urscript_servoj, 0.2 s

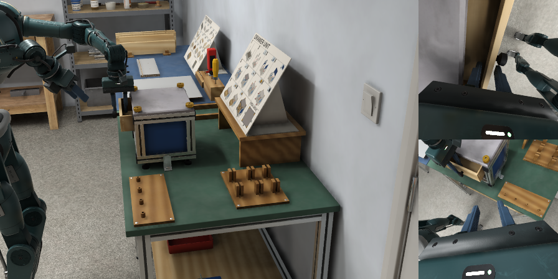R joints 66 109 -63 135 109 -49 -16, 353 -322 1151, 49 41 -77, 64 -77 0, 41. L joints 82 3 -92 73 83 -86 -19, 473 -53 999, 0 0 -100, -100 0 0, 28. Torso joints 503. Base. Camera 476 -1816 1641, 17 90 -41, 98 -19 -2
servoj([1.1553, 1.9083, -1.1031, 2.3574, 1.8996, -0.8501, -0.2867]) # right
rq_move(161) # right
servoj([1.4236, 0.0482, -1.5979, 1.2819, 1.4413, -1.4933, -0.3327]) # left
rq_move(189) # left
set_torso([0.503])
set_base([0.000, 0.000, 0.0000])

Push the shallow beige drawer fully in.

servoj([1.4232, 0.0497, -1.5986, 1.2841, 1.4397, -1.4919, -0.3313]) # left
rq_move(163) # left
set_base([0.000, 0.000, 0.0002])
